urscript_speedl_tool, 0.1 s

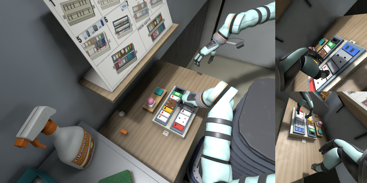R 260 549 567, 0 100 0, -98 0 -19, 43, tips 13 11 104, 18 68 105, 4 67 105. L 140 592 344, 0 100 1, 83 0 -56, 32, tips 13 -18 104, 18 -63 105, 3 -63 105. Base. Camera 671, -11 79 61, 99 14 0

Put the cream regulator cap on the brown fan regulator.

speedl(in_tool([0.000, 0.000, 0.000, 0.00, 0.00, 0.00]), a=5) # right
rq_move(117) # right
set_thumb([0.000, 0.000, 0.000]) # right
set_index([0.000, 0.000, 0.000]) # right
set_middle([0.000, 0.000, 0.000]) # right
speedl(in_tool([-0.078, -0.142, -0.047, 0.05, -0.01, 0.00]), a=5) # left
rq_move(138) # left
set_thumb([0.000, 0.012, -0.001]) # left
set_index([0.000, 0.000, 0.000]) # left
set_middle([0.000, 0.000, 0.000]) # left
set_base([0.000, 0.000, 0.00])
